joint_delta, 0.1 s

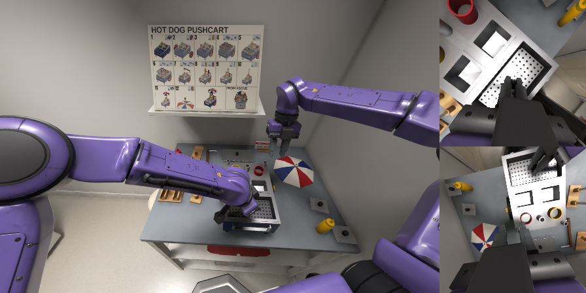R joints 148 50 36 99 95 110 9, 456 -299 272, -20 5 -98, 26 96 0, 29. L joints 129 -6 62 107 -56 -37 34, 340 -172 146, 10 -39 -92, -97 -26 0, 11. Torso joints 754. Base. Head -12 43. Camera 131 -18 655, 71 -15 -68, -21 -98 0

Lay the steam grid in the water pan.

R500500500501500500500500 L484487483501458523522489 B500500500
